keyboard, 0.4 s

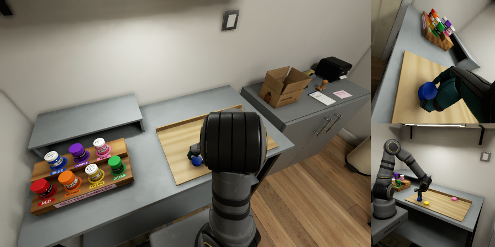R 47 608 390, 0 100 0, -96 0 29, 25, tips 12 13 105, 12 66 106, 5 36 62. Base. Camera 1485, 0 71 70, 100 0 0

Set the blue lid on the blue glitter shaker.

> a36 r31 s3 x15 thumb 0 6 -2 index 1 -7 -3 middle 1 0 -3
